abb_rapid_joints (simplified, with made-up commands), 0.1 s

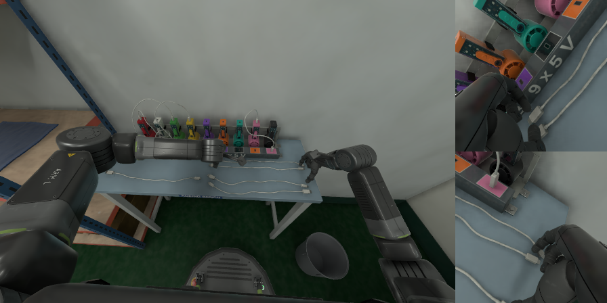R joints 17 37 -6 109 39 -84 20, 464 -301 38, -10 15 -98, 99 0 -10, 52, tips 15 1 124, 15 92 125, 6 44 74, -10 41 66, -22 39 59. L joints 80 27 -101 102 36 -74 73, 503 73 32, 4 20 -98, -98 20 0, 10, tips 18 -29 106, 18 -64 108, 7 -43 74, -10 -40 66, -21 -39 59. Torso joints 293. Base. Camera 91 3 580, 65 4 -76, 5 -100 0
T_ROB_R: MoveAbsJ [17.3,36.7,-6.4,108.9,39.1,-83.7,20.5], v10, fine, tool0;
T_ROB_R: g_MoveTo 51.6;
T_ROB_R: Set_thumb [14.8,1.3,124.4];
T_ROB_R: Set_index [14.8,92.3,125.1];
T_ROB_R: Set_middle [5.7,43.6,74.4];
T_ROB_R: Set_ring [-9.6,40.5,65.6];
T_ROB_R: Set_little [-21.6,39.1,59.3];
T_ROB_L: MoveAbsJ [80.1,26.5,-101.2,101.9,35.6,-74.3,73.4], v10, fine, tool0;
T_ROB_L: g_MoveTo 9.9;
T_ROB_L: Set_thumb [17.7,-29.0,106.5];
T_ROB_L: Set_index [17.7,-64.4,108.2];
T_ROB_L: Set_middle [6.7,-43.4,74.0];
T_ROB_L: Set_ring [-9.7,-40.1,66.0];
T_ROB_L: Set_little [-21.1,-38.9,59.2];
Set_torso [292.7];
Set_base [0.0,0.0,0.0];

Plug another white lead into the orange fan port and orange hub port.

T_ROB_R: MoveAbsJ [17.3,36.7,-6.4,108.9,39.1,-83.8,20.5], v10, fine, tool0;
T_ROB_R: g_MoveTo 51.4;
T_ROB_R: Set_thumb [15.3,0.7,124.0];
T_ROB_R: Set_index [15.4,91.8,125.1];
T_ROB_R: Set_middle [5.7,43.6,74.5];
T_ROB_R: Set_little [-21.4,39.1,59.4];
T_ROB_L: MoveAbsJ [77.7,27.0,-98.1,102.0,34.4,-75.7,71.4], v150, fine, tool0;
T_ROB_L: g_MoveTo 9.5;
T_ROB_L: Set_thumb [17.7,-29.8,106.4];
T_ROB_L: Set_index [17.6,-64.3,108.2];
T_ROB_L: Set_middle [6.6,-43.4,73.7];
T_ROB_L: Set_ring [-9.7,-40.1,65.5];
T_ROB_L: Set_little [-21.0,-38.9,58.7];
Set_base [0.0,0.1,0.0];
